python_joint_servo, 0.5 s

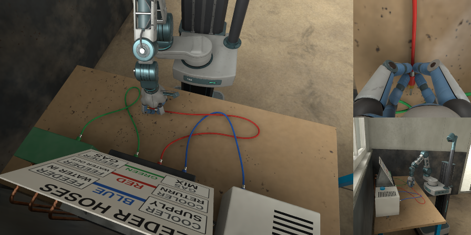R joints 84 -89 10 136 0 35 50, 349 -140 25, 0 0 -100, 72 -70 0, 14, tips 0 -13 158, 14 0 157, 0 20 156, -20 0 155. Torso joints 586. Base. Camera 790 71 830, -45 -12 -88, -19 98 -4
arm.servo_j([1.458, -1.551, 0.166, 2.366, 0.000, 0.612, 0.867])
arm.gripper.move(0.014)
arm.move_thumb(0.000, -0.013, 0.158)
arm.move_index(0.014, 0.000, 0.157)
arm.move_middle(0.000, 0.020, 0.156)
arm.move_ring(-0.020, 0.000, 0.155)
torso.move(0.586)
base.move(0.000, 0.000, 0.000)

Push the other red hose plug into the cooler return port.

arm.servo_j([1.312, -1.593, 0.033, 2.243, 0.000, 0.863, 0.883])
arm.gripper.move(0.000)
arm.move_thumb(0.000, 0.011, 0.142)
arm.move_index(-0.019, 0.000, 0.134)
arm.move_middle(0.000, -0.008, 0.138)
arm.move_ring(0.007, 0.000, 0.138)
base.move(0.000, 0.000, -0.001)
